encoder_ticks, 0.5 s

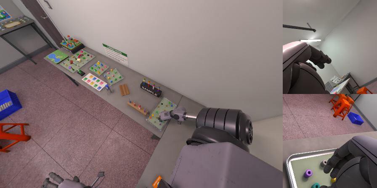R joints -47 33 105 63 -26 -54, 154 -364 70, 0 0 -100, 82 57 0, 22, tips 15 28 124, 22 65 125, 5 65 125, -11 40 66, -27 38 60. L joints -26 8 136 136 31 -134, 443 257 384, 75 26 -61, -59 -17 -79, 96, tips 15 12 123, 26 -105 124, 5 -106 125, -16 -106 122, -40 -102 103. Torso joints 666. Base. Camera 197 -55 983, 28 -42 -87, -83 -55 0
1511,2426,3243,2764,1753,1437,22,15,28,124,22,65,125,5,65,125,-11,40,66,-27,38,60,1756,2142,3597,3594,2406,524,96,15,12,123,26,-105,124,5,-106,125,-16,-106,122,-40,-102,103,666,0,0,2048

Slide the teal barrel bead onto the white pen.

1535,2407,3209,2783,1746,1400,22,15,28,124,22,66,125,5,65,125,-11,39,66,-27,38,60,1756,2143,3597,3594,2407,525,96,15,12,123,26,-105,124,5,-106,125,-16,-106,122,-40,-102,103,666,0,0,2048
